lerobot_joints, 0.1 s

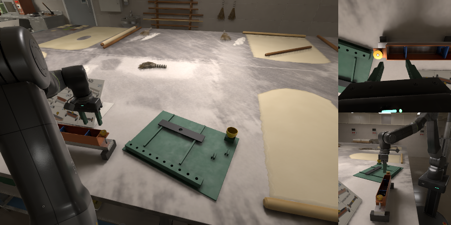R joints 22 36 74 0 70 32, 534 -259 182, 0 1 -100, 81 59 0, 58. Torso joints 482. Base. Camera -110 -65 677, 53 -59 -61, -74 -67 0
{"j1.pos": 21.9, "j2.pos": 36.4, "j3.pos": 73.9, "j4.pos": 0.4, "j5.pos": 69.8, "j6.pos": 31.8, "grip.pos": 53, "t1.pos": 482.1, "forward.pos": 0.0, "left.pos": 0.0, "turn_left.pos": 0.0}

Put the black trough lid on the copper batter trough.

{"j1.pos": 27.6, "j2.pos": 36.1, "j3.pos": 75.1, "j4.pos": 0.1, "j5.pos": 69.1, "j6.pos": 19.0, "grip.pos": 63, "t1.pos": 482.1, "forward.pos": 0.1, "left.pos": -0.1, "turn_left.pos": 0.0}
